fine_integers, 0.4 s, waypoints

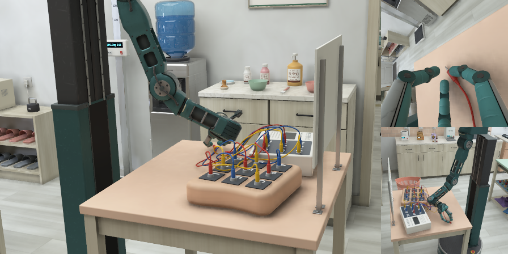R 259 281 33, -43 63 -65, 37 -53 -76, 21, tips 0 -19 152, 17 10 152, -17 10 153. Base. Camera 910 -1449 552, -39 89 -24, 92 39 -4
25913,28097,3280,-21912,-6776,3062,2145,0,-1872,15247,1659,958,15229,-1662,960,15279,0,0,0

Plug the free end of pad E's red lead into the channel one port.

25864,27930,2958,-22044,-6130,2803,2175,0,-1852,15271,1650,995,15225,-1640,974,15283,3,1,0
